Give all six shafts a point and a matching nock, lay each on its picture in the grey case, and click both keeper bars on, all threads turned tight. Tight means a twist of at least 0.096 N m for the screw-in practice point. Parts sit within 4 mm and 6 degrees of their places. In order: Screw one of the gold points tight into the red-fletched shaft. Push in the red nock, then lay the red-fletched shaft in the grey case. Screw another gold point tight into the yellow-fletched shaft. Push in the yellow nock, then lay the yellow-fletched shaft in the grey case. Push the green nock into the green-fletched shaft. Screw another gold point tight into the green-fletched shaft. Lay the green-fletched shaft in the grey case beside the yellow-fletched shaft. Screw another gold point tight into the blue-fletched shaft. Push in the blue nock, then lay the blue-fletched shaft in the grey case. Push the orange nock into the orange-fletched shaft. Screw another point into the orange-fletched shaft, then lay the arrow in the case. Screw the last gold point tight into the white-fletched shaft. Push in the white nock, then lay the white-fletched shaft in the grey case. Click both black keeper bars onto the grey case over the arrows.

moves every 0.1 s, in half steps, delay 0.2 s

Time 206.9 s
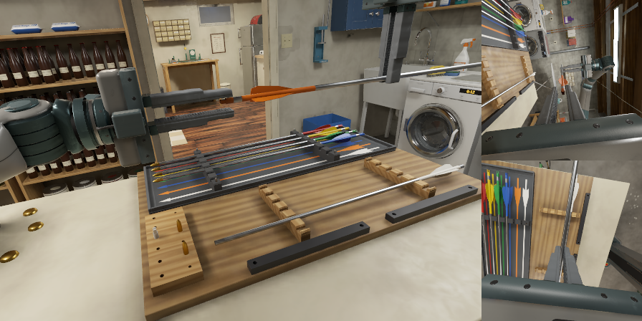C525 R571524386500600500534500406008e650471358 L496521359594500534500400500019e400529257

R518496502500484500500 L460514486496500517500
R518496502500468500500 L448532485487500538500
R514496501500446500500 L439556489478498563500
R508498500500426500500 L434580494469498585500
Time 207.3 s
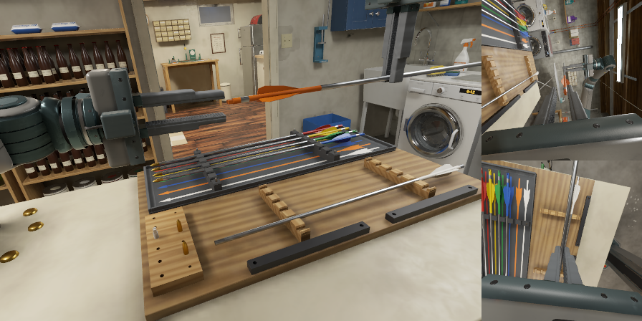C525 R573524387500600500539500408008e651472357 L491523357594506534505400502024e398526256

R502498499500410500500e497506505 L429598497463498602500
R499498498500402500500 L428612499460500612500
R497498497500396500500 L426618500459500616500
R497498495500394500500 L428622501459498616500
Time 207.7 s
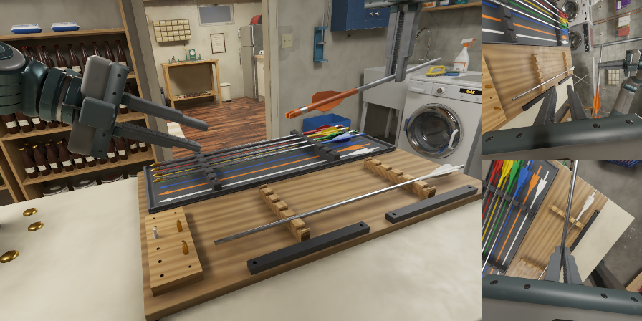C525 R575523388500600500574500432008e652474357 L481537357580552529549415518024e398502256

R495498495500394502500e492506508 L431624504460498614500
R495498495500394502500 L441620504465498601500
R495496497500394502500 L456612504472500582500
R493498494502394500500 L471602501482500557500e603488591
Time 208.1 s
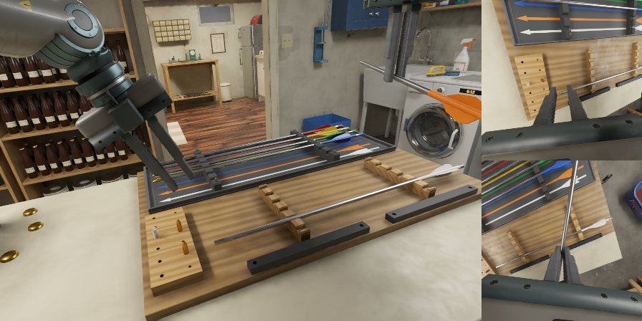C525 R574523387500600499599500487008e652476359 L470557357532594511588466533024e413475271

R491496494502394500500 L484590498490500533500
R491496494500394500500e490506508 L493574496496500516500
R493496494500392500500e490506508 L497556495
R493496494500392500500e492504506 L501540496
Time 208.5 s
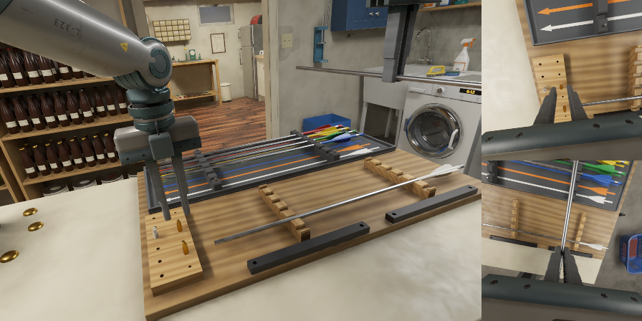C525 R573523387500600500589500546008e651477360 L465574358501600500594499535024e431470287

R495498495500394500500 L503524497
R495498495500394500500 L503512497
R495498495500394500500
R495496495500396500500
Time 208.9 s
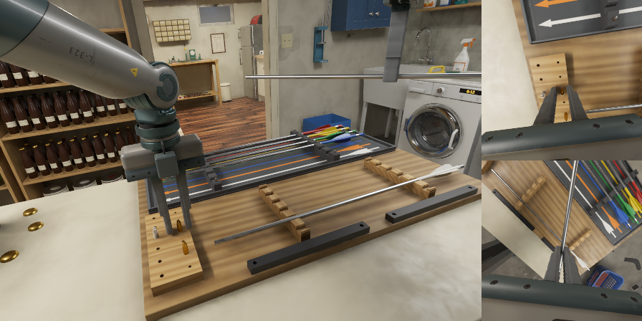C525 R572523387500600500546500589008e650478360 L465581358500600500594500535024e432473290

R495496495500404500500e492506506
R495498495500420500500
R495498495500438500500 L500498498
R497498495500460500500
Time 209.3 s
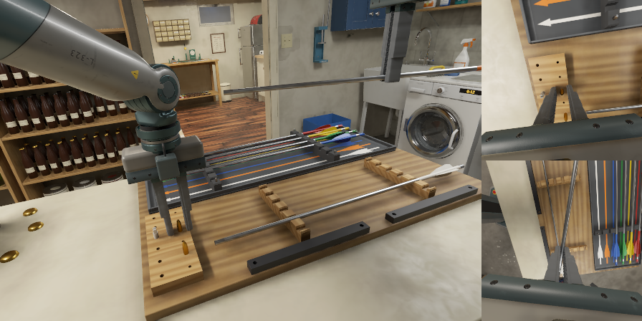C525 R572523387500600500489500599008e649480362 L465581358500600500594500535024e432474290

R499498496500478500500
hold
hold
hold
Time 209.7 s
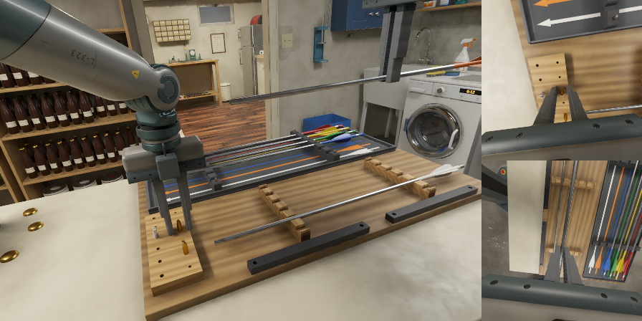C525 R571523386500600500467500594008e649480362 L465581358500600500594500535024e432474290

hold
L499498496500500500476
hold
hold
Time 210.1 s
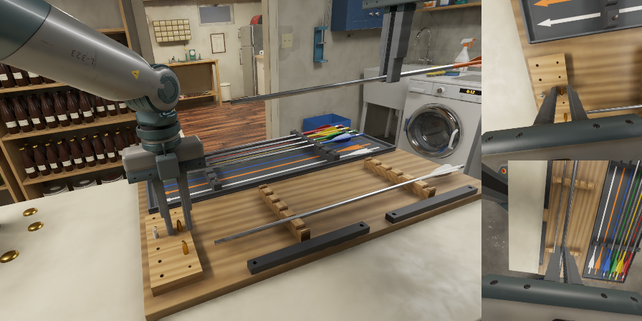C525 R571523386500600500466500594008e649480362 L465581358500600500594500535023e432474290

hold
L499494498
L500488498
L500474498500498498500
L501456496501492496500
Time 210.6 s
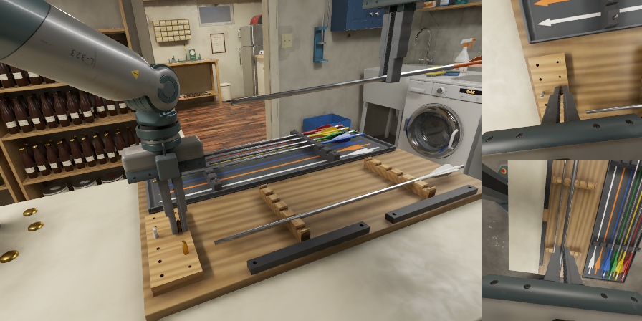C525 R571523386500600500466500594008e649480362 L465581358500600500594500535007e432474290

L503442495500474490500
R499496496 L510432494501448480500
L514434493498420467500
L516436492497396454500
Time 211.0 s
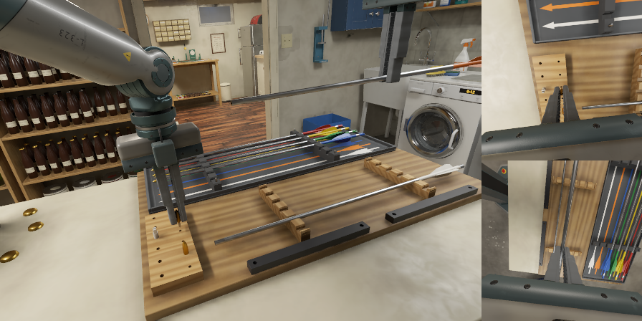C525 R571523386500600500466500594008e649480362 L466574358503600500591497542007e431471288

L518440492491382446500e442496443
L520442493484376440500e441500440
L520442493473378436500e444508443
L520440493465380434500
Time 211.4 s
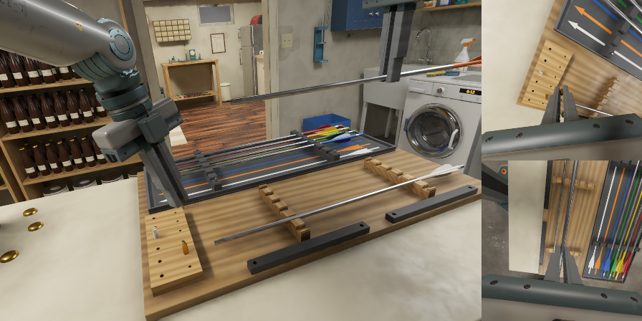C525 R571523386500600500466500594008e649480362 L469564357526596507549481585007e424468279

L520440493456386429500
L518438492448390427500
L517438490439396423500
L516436492433402422500
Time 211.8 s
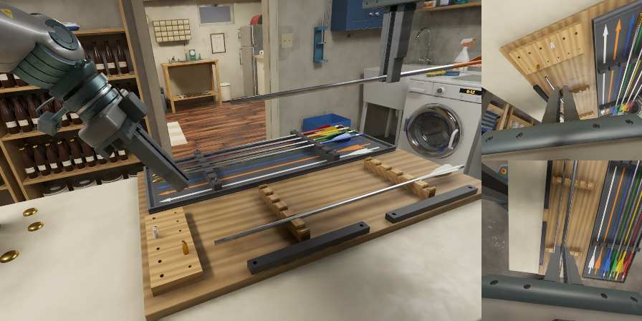C525 R571523386500600500466500594008e649480362 L472555356553583516477496597007e415468269

L517436490425412420500
L516436492420420416500
L515434491412428415500
L513432491408436412500
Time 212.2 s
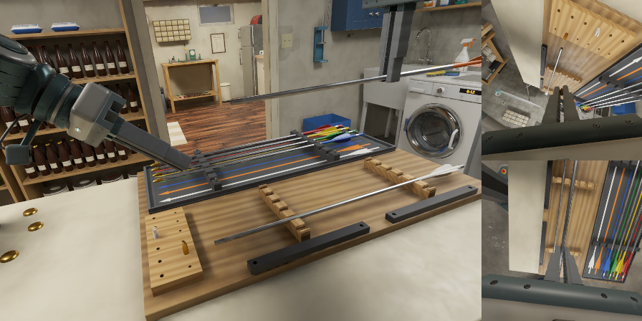C525 R571523386500600500466500594008e649480362 L475544355575562524439549563007e408472261

L511432488405446411500
L511432488401454410500
L513434489402466412500e488532497
L515440491409476418500e512492517
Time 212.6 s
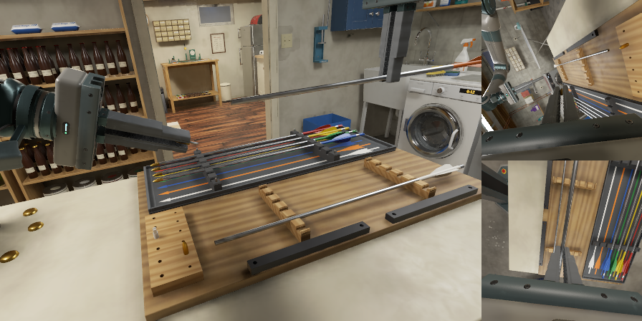C525 R571523386500600500466500594008e649480362 L477534354589534529463593503007e403478256

L518448494423484430500e539454543
L528458505441488446500e555436555
L534470511460492463500e555446555
L534484512e541468543
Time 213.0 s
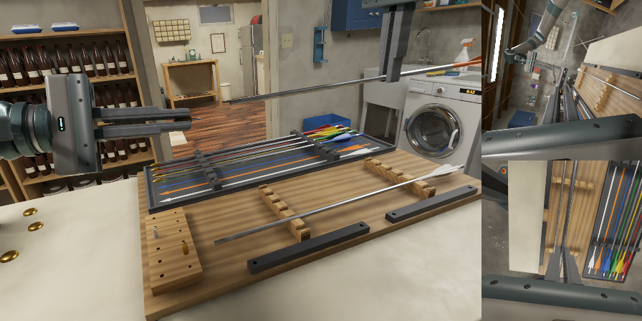C525 R571523386500600500466500594008e649480362 L480524353595507532509588453007e403478257

L527492509
L516496504
hold
hold
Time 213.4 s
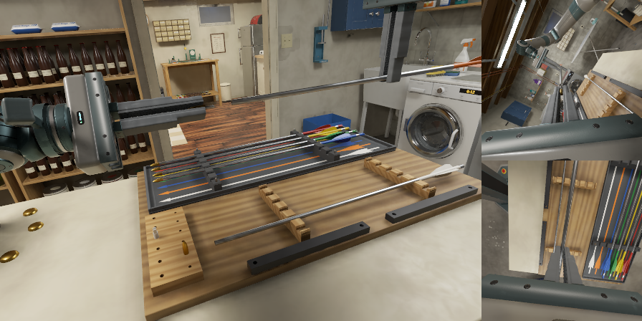C525 R571523386500600500466500594008e649480362 L485522355594500534520579442007e411470264

L501498496
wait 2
L503498497
L506496499
L514496501
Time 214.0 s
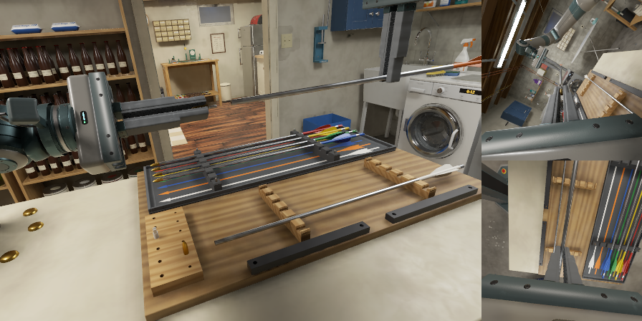C525 R571523386500600500466500594008e649480362 L486522355594500534520579442007e411470265

L521496505
L527498507
L527498507
L527498507
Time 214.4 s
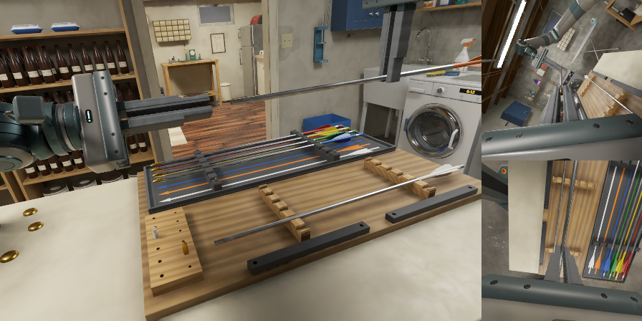C525 R571523386500600500466500594008e649480362 L488522356594500534520579442007e412470266

L523498506
L519498505
L516498504
L512498501533500510500e486526499
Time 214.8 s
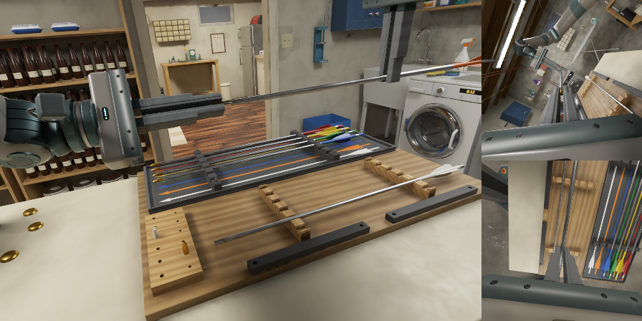C525 R571523386500600500466500594008e649480362 L493522358594500534520579442007e413470268

L507496498580500528500e466552486
L503498497620500542500
L501498496638500550500e449588471
L501498496646500552500
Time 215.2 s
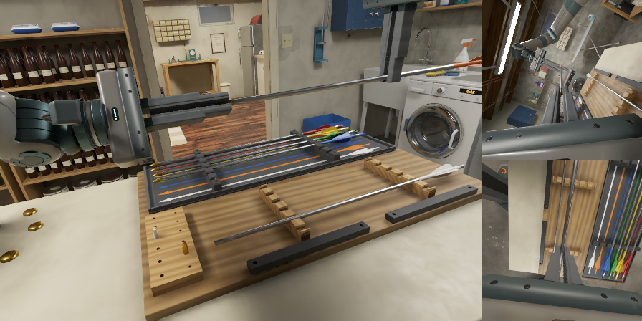C525 R572523387500600500466501594008e649480362 L495522359594500534516588456007e411473268

L500498498648500553500
L502498499650500553500
L503498497650500553500
L503498497647500555500e482566487
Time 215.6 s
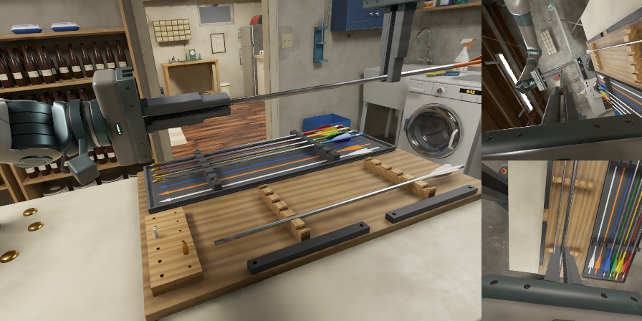C525 R571523386500600499466501594008e649480362 L495522358594500534488593533007e403487262

L501498496647500555500
L501498496647500555500
L503498497650500553500
L503498497648502553500
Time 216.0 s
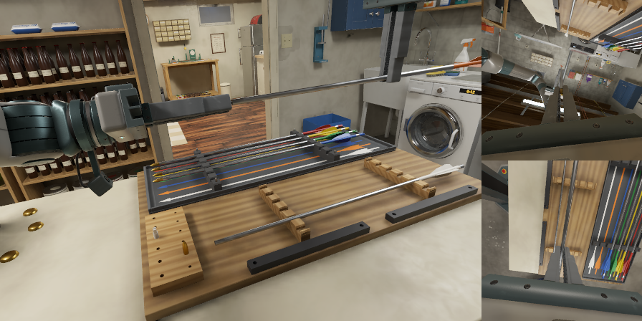C525 R572523386500600499466501594008e649480362 L495522359594500534467530589007e400498259

L503498497648502553500
L503498497648500553500e502570500
L503498497650500553500
L503498497650500553500
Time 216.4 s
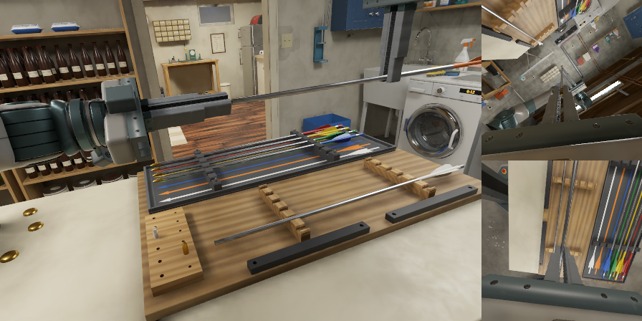C525 R571523386500600499466501594008e649480362 L495521359594500534472444578007e398511257

L503498497648500553500
L503500497648502553500
L503500497648502553500
L503500497648502553500e519574507
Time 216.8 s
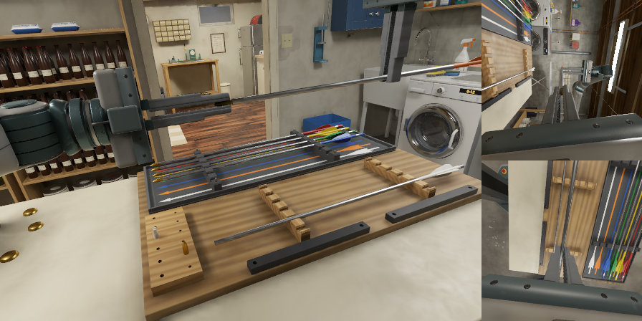C525 R571523386500600499466500594008e649480362 L495521359594500535497400507007e398522256

L503500497648500553500
L503498497648500553500
L503500497648500553500
L503500497615500543500
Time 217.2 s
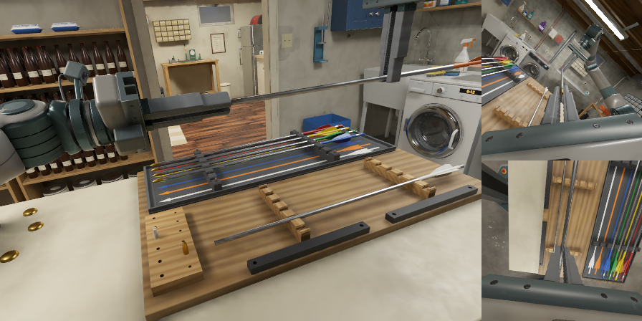C525 R571523386500600499466501594008e649480362 L495521359594500534525432432007e401534257

L503500497568500525500
hold
L503498497509502504500
hold
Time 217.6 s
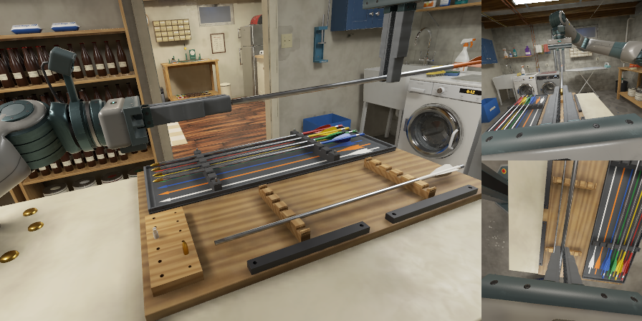C525 R571523386500600500466500594008e649480362 L495521359594500535535497406007e404544257

hold
hold
L503500497452500484511
L503500497405500466500e482452498
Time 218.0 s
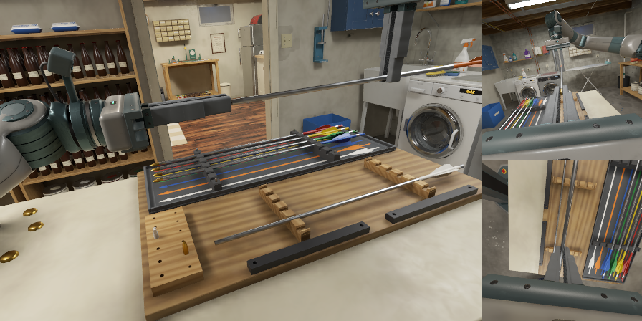C525 R571523386500600500466500594008e649480362 L495521359594500534534502406007e405545258

L501498496369500454500
L499498496358500449500
L499498496354500448500
L499500498352500447500e484428500
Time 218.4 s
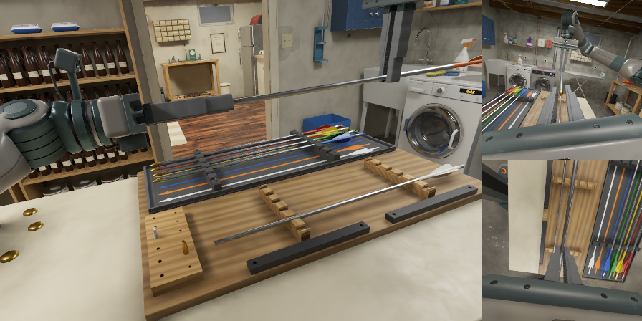C525 R571523386500600500466500594008e649480362 L495521359594500534531460414018e402539257

L499498498352500447500
L499498498352500447500
L497498497354500448500e491428502
L497498495354500448500
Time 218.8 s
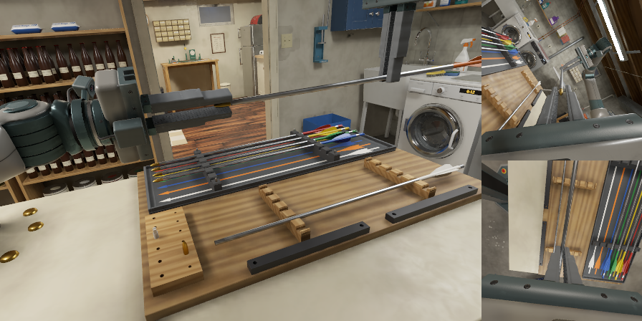C525 R571523386500600500466500594008e649480362 L495522359594500534509403476018e399527257

L497498495354500448500
L499498496354500448500
Re493500502 L499498498354500448500e505422512
L500498498354500448500
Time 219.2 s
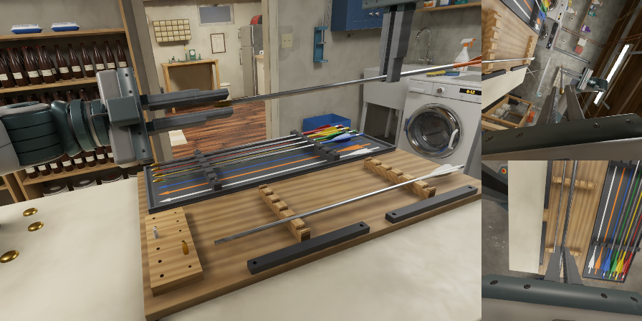C525 R571523386500600500466500594008e649480362 L495521358594500534479420556018e398516257

L499498498352500449500
L499498498352500449500
L499498496354500448500
L499498496354500448500
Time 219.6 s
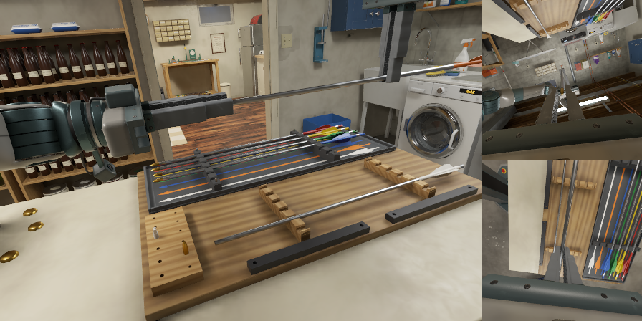C525 R571523386500600500466500594008e649480362 L495522359594500534466497594018e399503259

L499498496354500448500e525430523
L499498498354500448500
L500498498354500448500
L499498498354500448500e535436527
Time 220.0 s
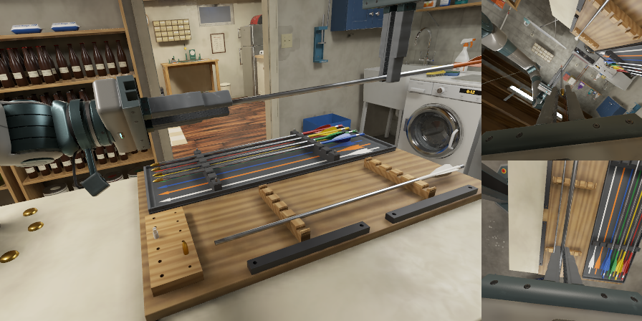C525 R571523386500600500466500594008e649480362 L495522358594500534478576561018e401491261

L499498496364500450500
L499498498375500455500e537446527
Le533454525
L499498498502500500500
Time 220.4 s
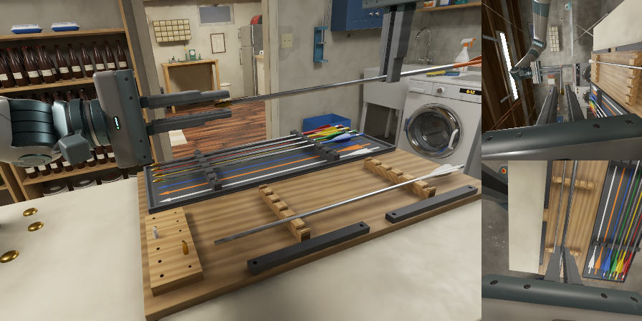C525 R571523386500600500466500594008e649480362 L495522358594500534506598483018e407480264

L499498496578500527482e490520498
L499500496625500545500e465564481
L499498496642500551500
L499498496646500552500
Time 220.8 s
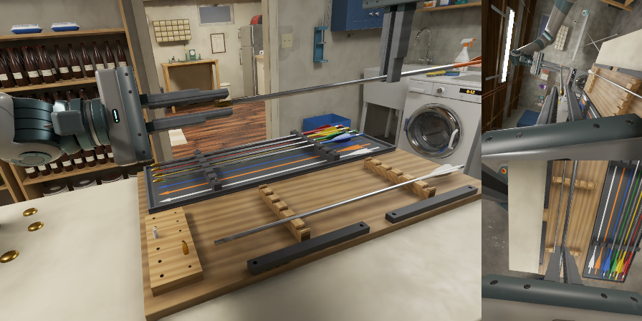C525 R571523386500600500466500594008e649480362 L495522359594500534511594468012e409476266

L499498498648500553500
L500498498648500553500
L500498498647500555500
L499498496648500553500
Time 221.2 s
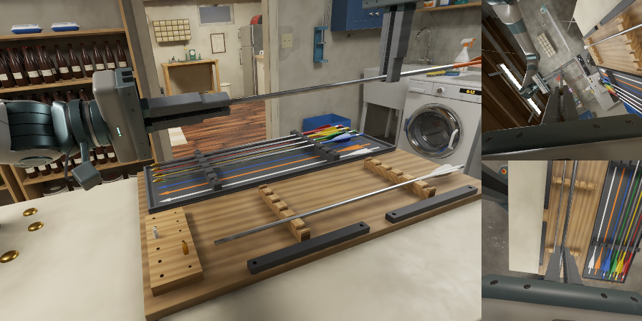C525 R571523386500600499466500594008e649480362 L495522358594500534483587547007e403489262

L499498496648500553500
L499498496648500553500
L499498498646500552500e493568494
L500498498646500552500
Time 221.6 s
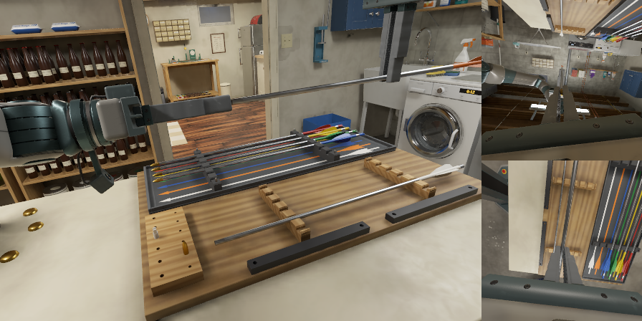C525 R571523386500600499466500594008e649480362 L495522358594500534466514593007e399501259

L500498498648500553500
L501498496648500553500
L499498496648500553500
L499498496646500552500
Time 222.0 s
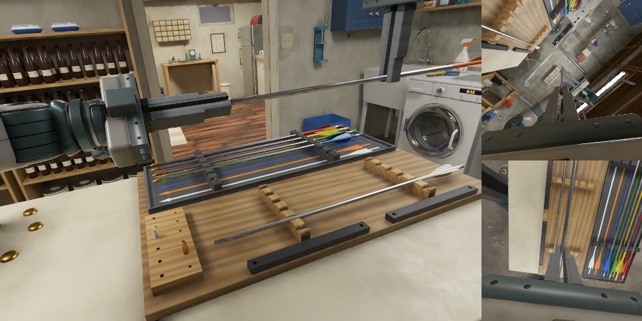C525 R571523386500600499466500594008e649480362 L495522359594500534475432569007e398513257

L501498496646500552500e512570503
L501498496646502552500
L501498496648502553500
L501498496648502553500
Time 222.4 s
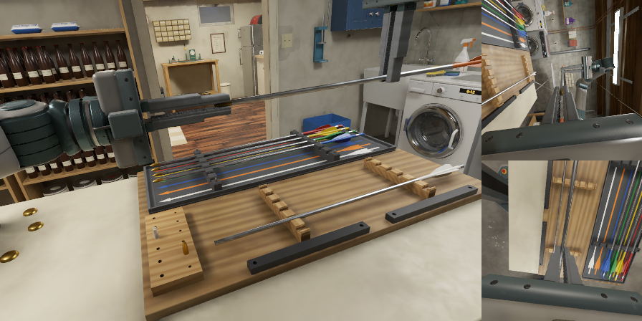C525 R571523386500600499466500594008e649480362 L495522358594500535503400492007e399525256

L500498498648500553500
L500498498646500552500e528572511
L499498498625500545500
L499498498582502528500
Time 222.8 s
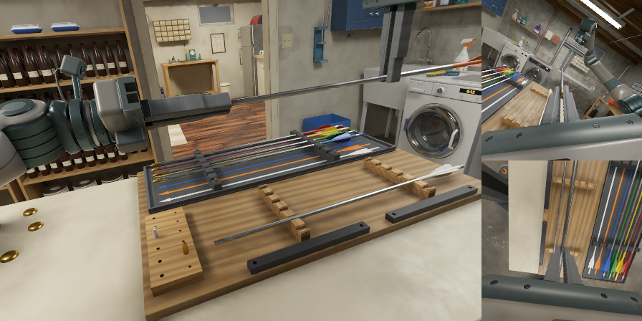C525 R571523386500600499466500594008e649480362 L495522358594500534529445422007e402537257

L501498496540502514500
hold
hold
hold
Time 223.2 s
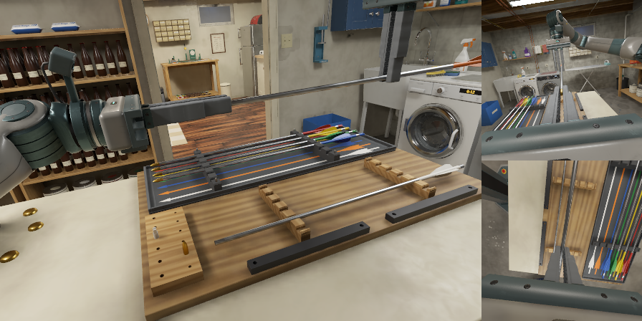C525 R571523386500600500466500594008e649480362 L495522359594500534534500406007e405545258

L499498496453500482511
L499498496405500466500
L499498496369500454500e476434496
L499498498358500449500
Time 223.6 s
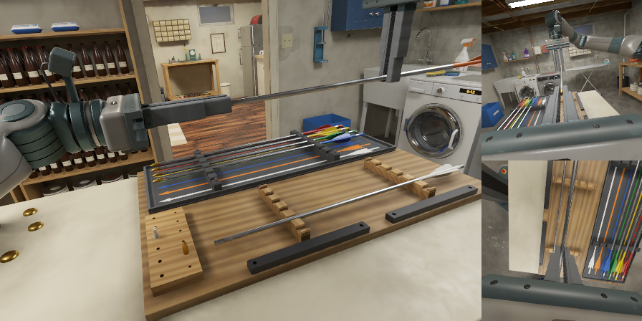C525 R571523386500600499466500594008e649480362 L495522358594500534534496406007e405544258

L499498498354500448500
L499498498354500448500
L499498498354500448500e484426498
L499498498354500448500
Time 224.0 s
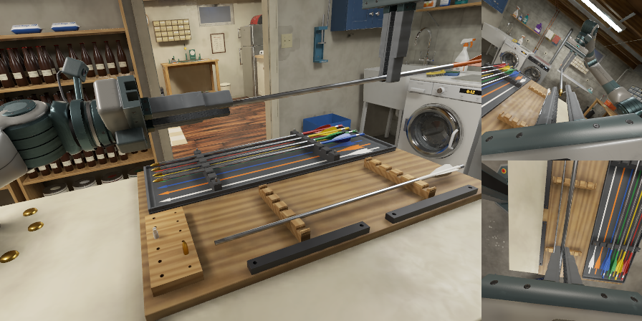C525 R571523386500600500466500594008e649480362 L495522358594500534522424439018e401534257

L499498498352500447500
L499498498352500447500
L499498496354500450500
L499498496354500450500
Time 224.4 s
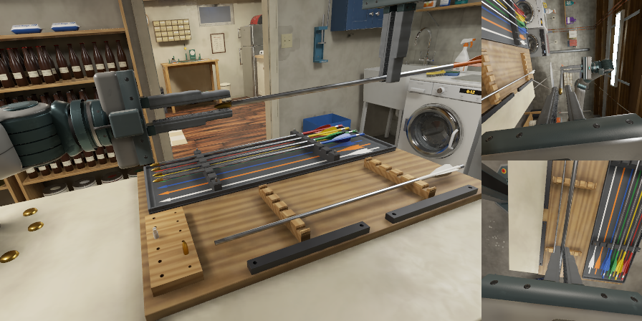C525 R571523386500600500466500594008e649480362 L495521359594499534493402518018e398522257

Re495500503 L499498496354500450500e503422511
L499498496352500447500
L499498498354500448500
L499498498354500448500
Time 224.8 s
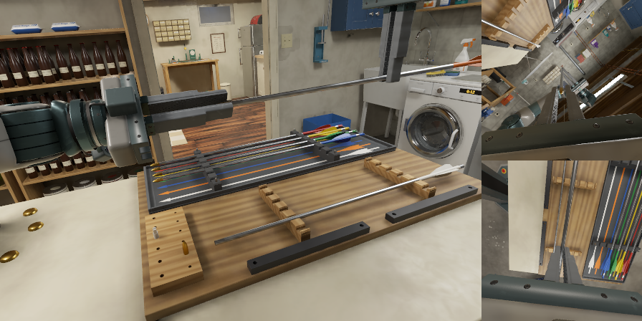C525 R571523386500600500466500594008e649480362 L495522358594500534470454583018e398510258

L499498498354500448500e518426519
L499498496352500447500
L499498498352500447500
L499498498354500448500
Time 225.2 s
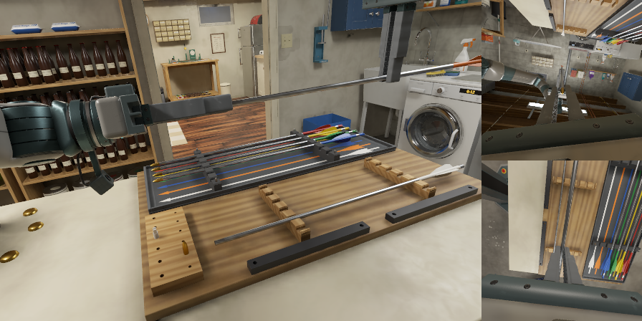C525 R571523386500600500466500594008e649480362 L495522358594500534469540586018e400498259

L500498498354500448500e533432527
L499498498356500448500
L501498496367500453500
L499498496383500457500
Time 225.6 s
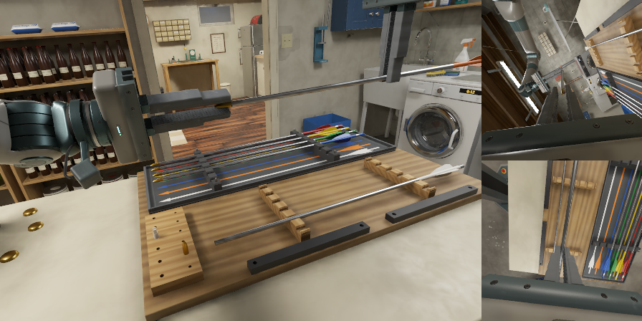C525 R571523386500600500466500594008e649480362 L495522358594500534491597524018e404486262

L501498496411500468500e537450527
L499498496485500494500e520474517
L500498498561500521482
L499498498616500541500e471554485
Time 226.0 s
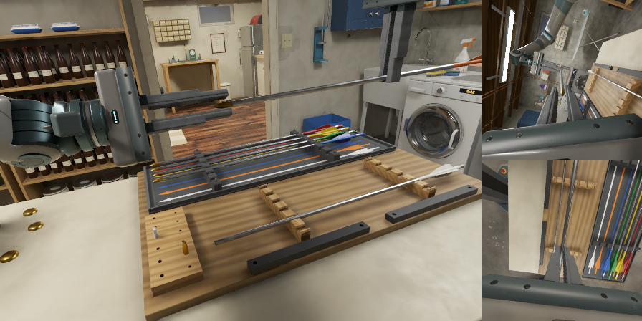C525 R571523386500600500466500594008e649480362 L495522358594500534516588456018e409477266

L497498497638500550500e459580475
L497498495646500552500
L499498496648500553500
L501498496647500555500
